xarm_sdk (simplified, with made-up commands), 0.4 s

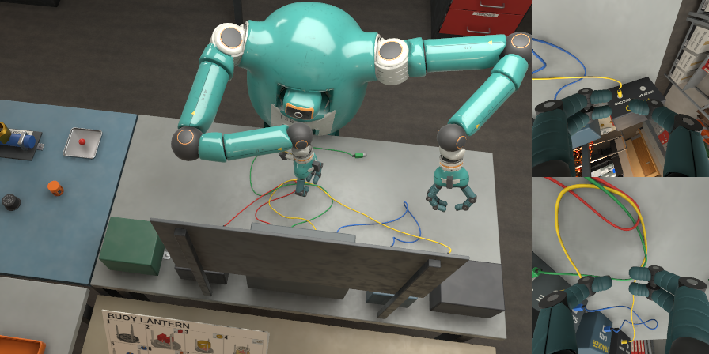R 342 47 77, 16 20 -97, -93 36 -8, 20, tips 0 -19 130, 12 18 130, -12 18 130. L 393 449 141, 47 25 -84, 13 93 34, 20, tips 0 19 130, 12 -18 131, -12 -18 131. Base. Camera 1007 9 1469, -44 -6 -90, -13 99 -1
right.set_servo_cartesian([342.4, 46.8, 77.0, -175.2, 14.1, -109.9])
right.set_gripper_position(135)
right.move_thumb(0.0, -18.9, 129.6)
right.move_index(11.5, 18.5, 130.3)
right.move_middle(-11.5, 18.0, 130.4)
left.set_servo_cartesian([392.5, 448.5, 140.7, 157.8, 24.3, 162.8])
left.set_gripper_position(137)
left.move_thumb(0.0, 19.1, 129.6)
left.move_index(11.5, -18.1, 130.8)
left.move_middle(-11.5, -18.4, 130.9)
base.move(0.0, 0.0, 0.0)

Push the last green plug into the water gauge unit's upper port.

right.set_servo_cartesian([290.7, 124.7, 84.2, -181.5, 5.9, -87.5])
right.set_gripper_position(134)
right.move_thumb(0.0, -19.8, 129.1)
right.move_index(11.5, 19.0, 130.2)
right.move_middle(-11.5, 18.4, 130.5)
left.set_servo_cartesian([392.5, 448.6, 140.6, 157.9, 24.3, 162.8])
left.set_gripper_position(139)
left.move_thumb(0.0, 19.9, 129.3)
left.move_index(11.5, -18.8, 130.8)
left.move_middle(-11.5, -19.1, 130.8)
